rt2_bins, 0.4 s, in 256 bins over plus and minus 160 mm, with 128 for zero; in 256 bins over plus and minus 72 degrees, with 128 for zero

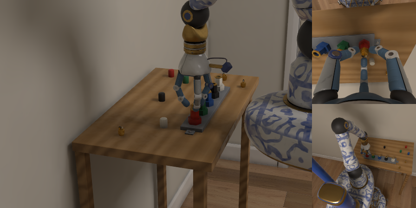R 376 28 71, 1 0 -100, 55 83 0, 28, tips 0 -22 147, 19 12 147, -19 11 146. Base. Camera -12 1306 625, 34 -86 -38, -93 -35 -3

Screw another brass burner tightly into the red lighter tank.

0 127 128 129 128 128 129 216 128 133 128 124 125 128 131 126 129 128 128 128
